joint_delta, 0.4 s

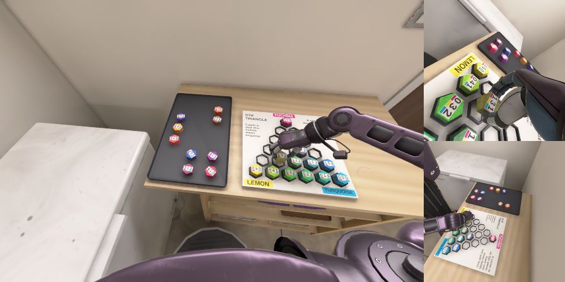R joints 58 82 -74 110 114 -55 -64, 376 -268 910, 0 1 -100, 19 98 1, 31, tips 13 17 105, 20 61 105, 5 61 105, -8 34 48, -18 33 43. Torso joints 676. Base. Camera 122 -10 1386, 57 -4 -82, -8 -100 0

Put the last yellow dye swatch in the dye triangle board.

R491498496489499503484485t501514497i500492498m500494498r500500500l500500500 B500500500
